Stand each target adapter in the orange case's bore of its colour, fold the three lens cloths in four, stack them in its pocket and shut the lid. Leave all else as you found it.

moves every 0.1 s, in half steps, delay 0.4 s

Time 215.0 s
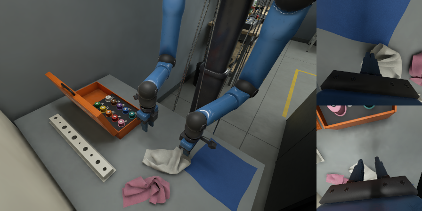C543 R492650368500600500564500577034e513598445 L538663345501600500436500423002e602599392

R508508460
R506506472
R504504483
R503502493
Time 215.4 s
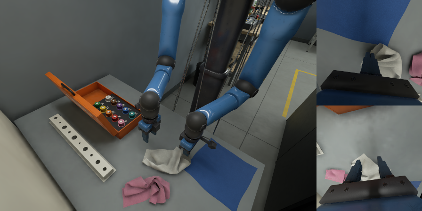C543 R494653356500600501564500577047e512595434 L538663345501600500436500423002e602599392

hold
hold
hold
R497502499500498500500
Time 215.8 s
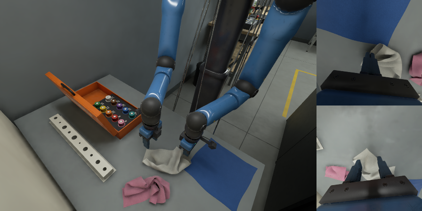C543 R495654352500600501564500577047e511594430 L538663345501600500436500423002e602599392

R497506499500494500496
R496512498500486500500
R493518497500480500493
R492522495500474500500
R492526495500472500491
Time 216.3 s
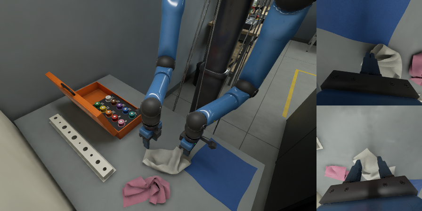C543 R495654352500600500562500579047e511594430 L538663345501600500436500423002e602599392

R492526495500472500500
R492526495498470501496
R492526495498470501500
R491528496500474500500
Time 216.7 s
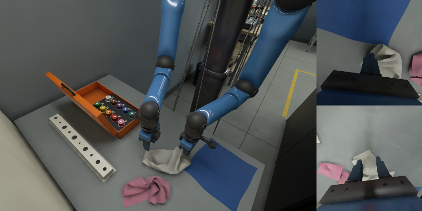C543 R493659351500600501546499589036e510593428 L538663345501600500436500423002e602599392

R493530497500482500500
R496530498500490500500
R497524499
R498514501
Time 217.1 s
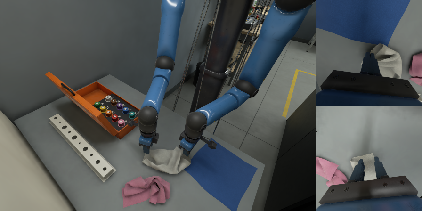C543 R491666350500600500526500597032e509592426 L538663345501600500436500423002e602599392

R500506500
hold
hold
hold
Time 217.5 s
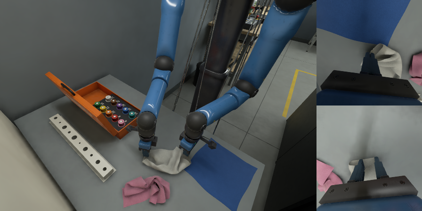C543 R491671350500600500521500598032e509592425 L538663345501600500436500423002e602599392

R497502502
R488504503
R486506504
R494506502
R500506500
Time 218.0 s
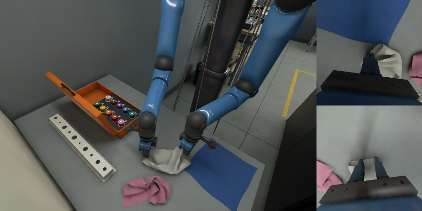C543 R490672350500600500522500598032e509592425 L538663345501600500436500423002e602599392

R500508500500500500497
hold
R501506502
R501506502500500500504
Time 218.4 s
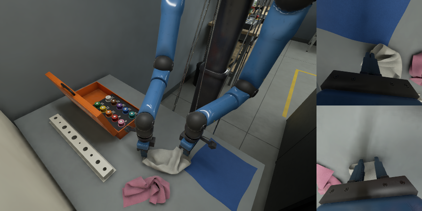C543 R489672350500600500522500598032e508591424 L538663345501600500436500423002e602599392

hold
R501506502500500500490
R501506502500500500490
R501506502500500500504
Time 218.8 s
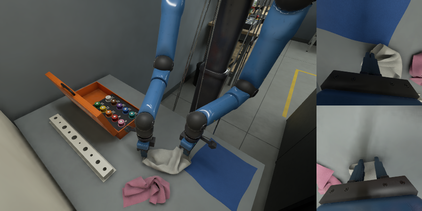C543 R489672350500600500522500598026e508591424 L538663345501600500436500423002e602599392

hold
hold
hold
R499508503501500502494
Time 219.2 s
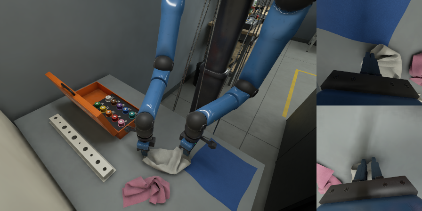C543 R489672350500600499521500598017e508591424 L538663345501600500436500423002e602599392

hold
hold
R501506502
hold
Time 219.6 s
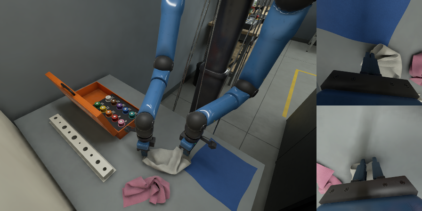C543 R489672350500600500521500598021e508591424 L538663345501600500436500423002e602599392

hold
R501506502500500500495
hold
hold
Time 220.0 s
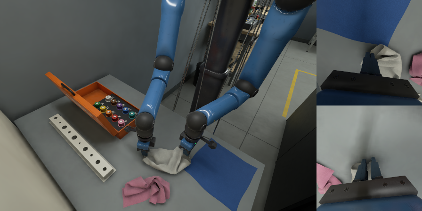C543 R489672350500600500521500598015e508591424 L538663345501600500436500423002e602599392

hold
R499508503502500499497
hold
R500506504
hold
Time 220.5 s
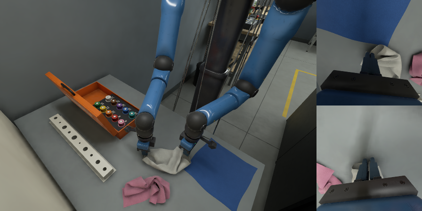C543 R489672350500600499521501598010e508591424 L538663345501600500436500423002e602599392

R500506504501500502495
L500500500
R502508503
hold
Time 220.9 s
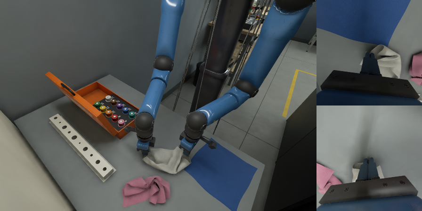C543 R489672350500600500521500598005e508591424 L538663345501600500436500423002e602599392

R500506504
hold
hold
hold
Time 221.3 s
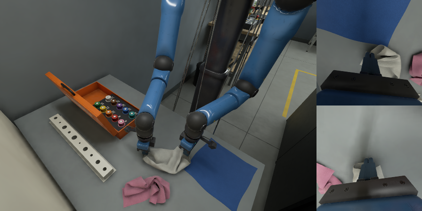C543 R489672350500600499521501598001e508591424 L538663345501600500436500423002e602599392

R502502503502502499500
R502496506
R502484506500504500500
R503474505500508500500
R504470507500508500500
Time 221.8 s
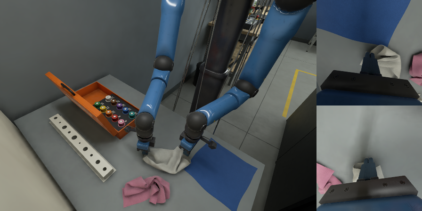C543 R489672350500600500522500598001e508591424 L538663345501600500436500423002e602599392

R504472510500506500500
R502478506500504500500
R501486502500504500500
hold
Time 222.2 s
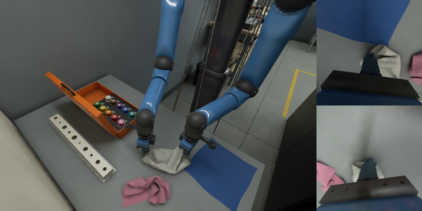C543 R489667352500600500526500596001e509593427 L538663345501600500436501423002e602599392

hold
hold
hold
R500494504 L500494500
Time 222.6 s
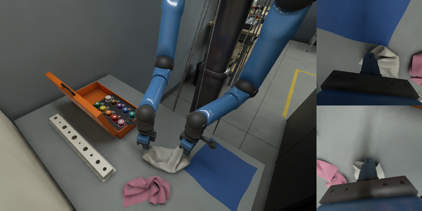C543 R489664352500600500529500596001e509593429 L538663345501600500436500423002e602599392

R501488509498502501500 L500488500498500501500
R500480514497506502500 L498480501498500504500
R500472519495508503500 L498472501496500505500
R502464525494508506500 L497462499493500504500
R501460528494508506500 L497456499492500505500
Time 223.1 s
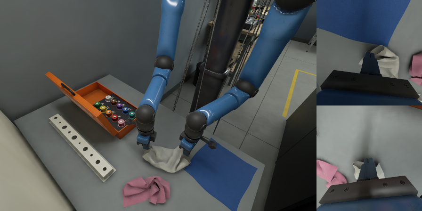C543 R489663353500600500529500596001e510594430 L538662345500600500436500423002e602599392

R501458528493510504500 L497456499493500507500
R501458528493510504500 L496456500494500506500
R501460528493508504500 L496456500494500506500
R501460528493508504500 L496456500493500507500
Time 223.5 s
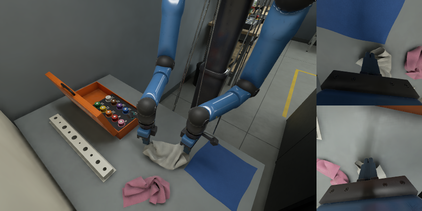C543 R490655358496600495535506593001e512596438 L537654345496600495436494423002e604599394

R499458529494510506500 L498458501493500507500
R502458529494510506500 L499458503493500504500
R505460530493508504500 L500458507493500504500
R505460530493508504500 L499458510494500506500
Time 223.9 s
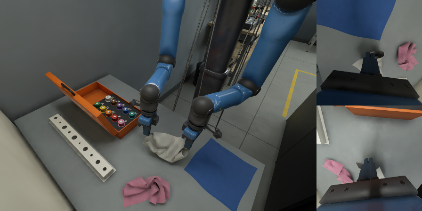C543 R490647364493599491540512591001e514598447 L536646345492599491437488423002e607599395

R506462532493508504500 L501460513494500506500
R506464532492508503500 L502460515495500503500
R509462532494508502500 L505460518495500503500
R509462532494508502500 L505462518494500506500
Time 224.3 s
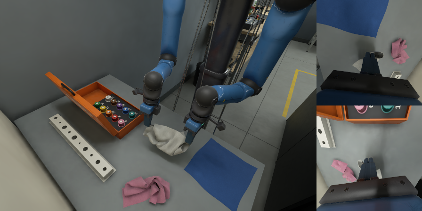C543 R490637371488598486547519586001e516599455 L536635346487598485438480424002e609598396

R509464532493508504500 L505462518494500506500
R510464534495508503500 L505460518495500503500
R509462532494508502500 L505460518495500503500
R508462531492508503500 L503462517496500505500
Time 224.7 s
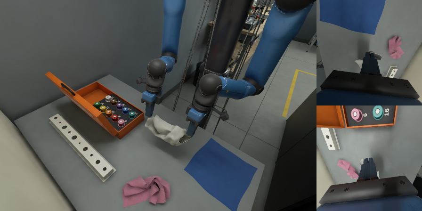C543 R492628378485597481552524582001e518599463 L537626350483597481438475425002e612598397

R507464533493508504500 L503462517496500505500
R507464533495508503500 L505462518495500503500
R509466530494506502500 L503464517495500503500
R506472525494506502500 L504470514495500503500
